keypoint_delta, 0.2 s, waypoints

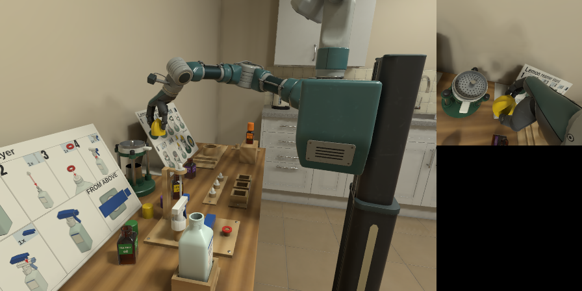R -220 187 927, 1 100 -1, -79 1 62, 43, tips 16 18 124, 24 76 126, 6 76 125, -11 43 56, -22 42 51. Base. Camera 420, 1 27 96, 100 -3 0

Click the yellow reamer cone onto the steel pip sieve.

R458486465489500514508499489t504536488i498481496m500482494r500500500l500500500 B500500500
